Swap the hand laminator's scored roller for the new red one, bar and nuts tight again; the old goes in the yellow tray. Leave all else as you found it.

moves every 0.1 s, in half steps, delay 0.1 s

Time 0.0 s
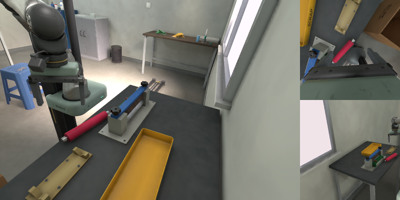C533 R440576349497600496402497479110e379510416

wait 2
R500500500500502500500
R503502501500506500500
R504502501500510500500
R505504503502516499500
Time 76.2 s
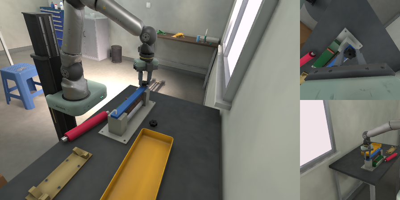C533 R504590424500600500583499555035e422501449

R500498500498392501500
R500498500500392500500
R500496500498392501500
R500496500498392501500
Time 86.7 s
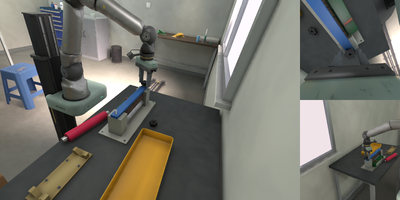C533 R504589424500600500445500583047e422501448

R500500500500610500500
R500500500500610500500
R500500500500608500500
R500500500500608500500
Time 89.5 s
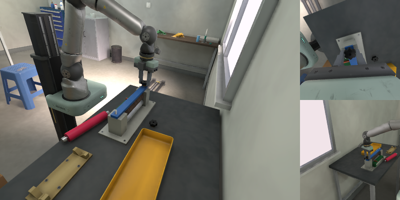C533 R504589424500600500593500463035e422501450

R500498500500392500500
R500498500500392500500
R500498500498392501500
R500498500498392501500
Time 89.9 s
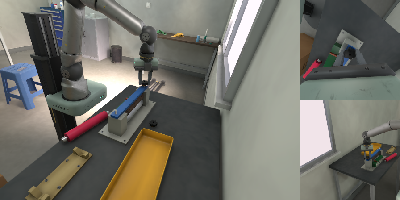C533 R504589424500600500594500534035e422501450

R500498500500392500500
R500498500500392500500
R500496500498392501500
R500496500498392501500
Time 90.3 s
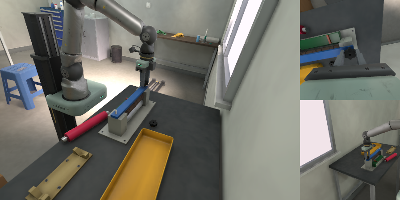C533 R504589424500600500539500592035e422501449

R500500500500392500500
R500500500500392500500
R499500498500392500500
R500500500500392500500
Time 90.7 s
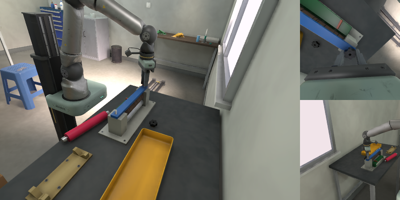C533 R504589424500600500449500586035e422501448

R500500500500392500500
R500500500500392500500
R500500500500392500500
R500498500498392501500
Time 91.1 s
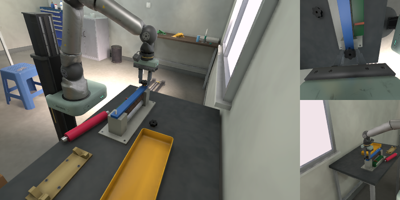C533 R504589424500600500405500531035e421501447

R500498500500392500500
R500500500500392500500
R500500500500396500500
R500500500500404500500
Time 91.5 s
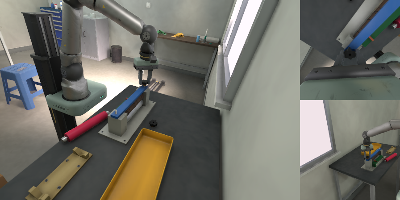C533 R504588424500600500418500443035e421501446

R500500500500428500500
R500500500500466500500
hold
hold
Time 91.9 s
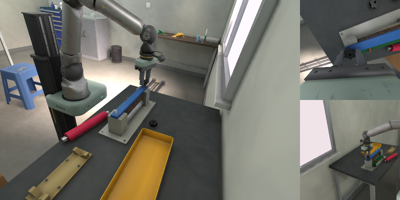C533 R504588424500600500440500420035e421501446

R504476499
R511456496500502500500
R545464482499508498500e528510474
R576488467500516500500
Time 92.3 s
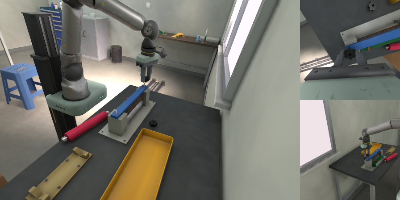C533 R508582422501600500438500421035e423502444

R592508460501518502500
R592522464500516500500
R576552469499514498500
R553580477499510498500
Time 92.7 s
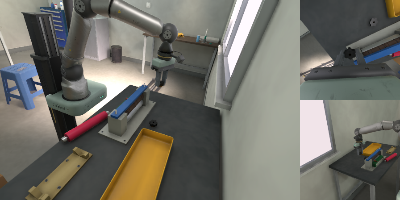C533 R527588414499600500429500430035e441511433

R528596489499506498500
R510602497
R500594500
R500582500
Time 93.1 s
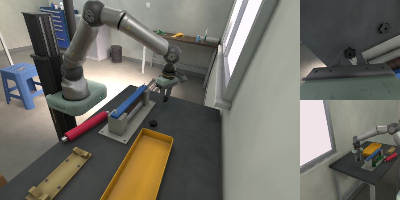C533 R531607412500600500427500432035e447516430

R498558501
R498536501
R498514501
R500504500
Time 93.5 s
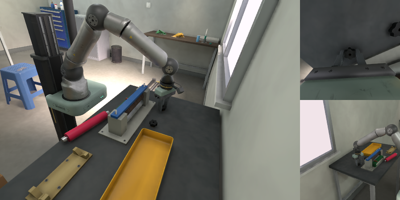C533 R531618412500600500427500432035e451519428

hold
hold
R500502500500500500516
hold
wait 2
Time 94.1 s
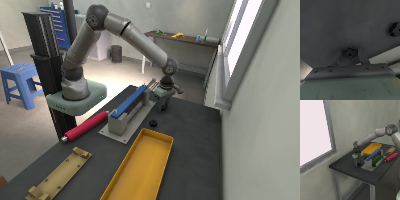C533 R531618412500600500427500432051e451519428

R500484500
R500458500
R498434501494508500500
R494420500487518498500
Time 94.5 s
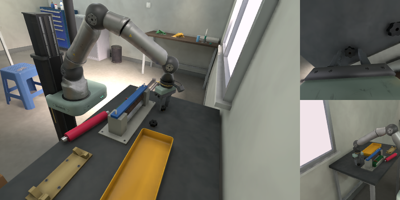C533 R531614412500600500427500432051e450518428

R490420501482524495500
R489432497480528496500
R489444497478528497500
R486448496478528497500
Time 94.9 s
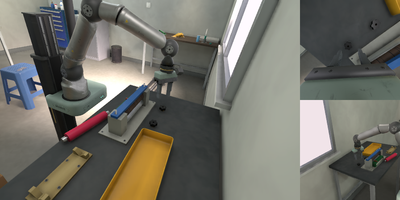C533 R529596412501599485415493448051e442510438

R482448495478528497500
R481452492478528497500
R474458485477528495500
R469464481478528497500
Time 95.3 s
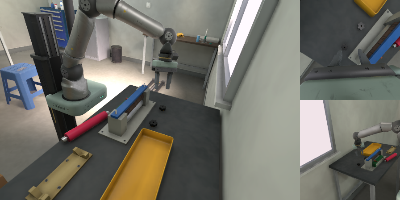C533 R525585410499595468405489469051e437507444

R460468475480530496500
R454474468480530496500
R448478462478528497500
R445484459478528497500
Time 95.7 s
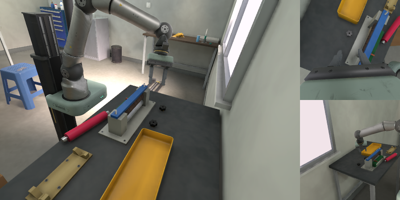C533 R516579405494590456401489491051e433505447

R442486456478528497500
R439486454478528497500
R439488454478528497500
R440486456478528497500
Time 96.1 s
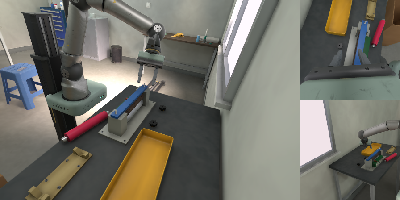C533 R502575395485580442402493516051e426502449

R443486459480528496500
R448488462482524497500
R462492472487518498500
R484496488
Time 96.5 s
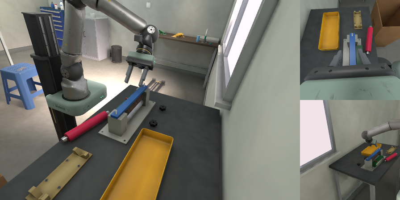C533 R490572386475572435407499536051e422501449

hold
hold
hold
R502528508
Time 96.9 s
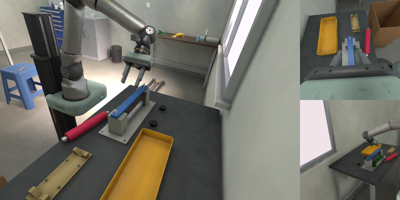C533 R488572385473571435407500538051e422501449

R505558517
R510580524
R510586524
R508574518
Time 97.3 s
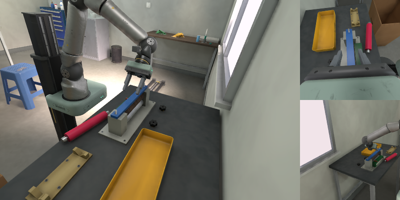C533 R490585389473571434407500538051e427502449

R504554511
R501528504
R500508500
hold
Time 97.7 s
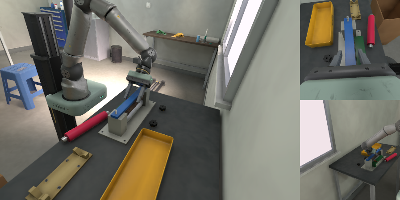C533 R491595391473571434407500538051e433505448

R500500500500500500460
R500500500500500500460
R500500500500500500467
hold
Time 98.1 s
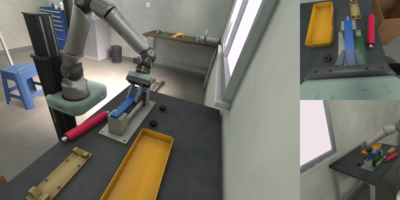C533 R491595391473571434407500538030e433505448

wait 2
R500482500
R502464499
R504448501
R513442502
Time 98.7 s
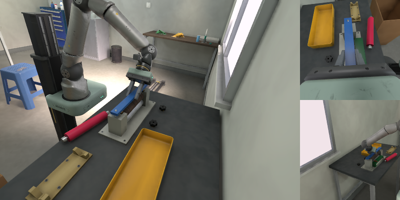C533 R491590391473571435407500538030e431504448

R549456508
R584482513
R603498513
R605500513
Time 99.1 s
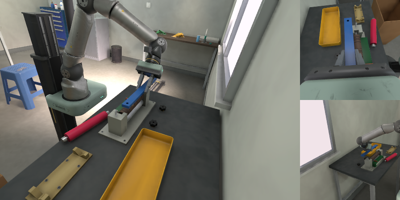C533 R504583393473571435407500538030e435506448

R605502515
R604504515
R604506515
R603512513
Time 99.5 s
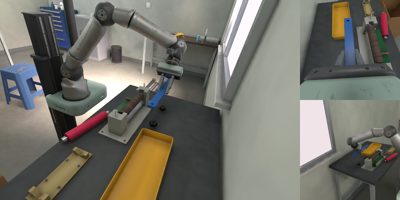C533 R527584396473571435407500538030e454516446

R590534511
R572562509
R544584505
R517596501
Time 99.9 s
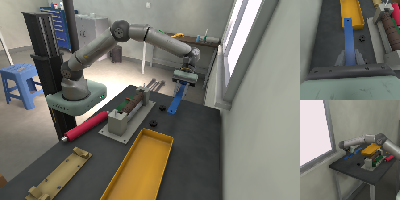C533 R545594398473571435407500538030e472533446

R502592499
R500580500
R498554501
R498532501
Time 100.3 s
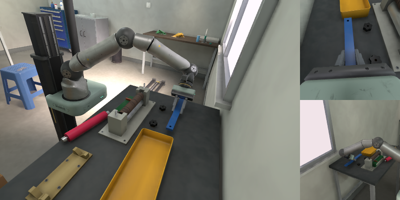C533 R546614398473571434407500538030e478541446

R500512500
hold
R500502500
hold
R500502500500500500524
hold
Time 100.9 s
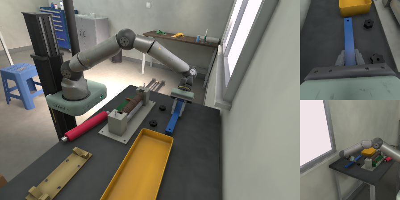C533 R546616398474571434407500538030e478541446

R500502500
hold
R500496500
R500472500
R500444500
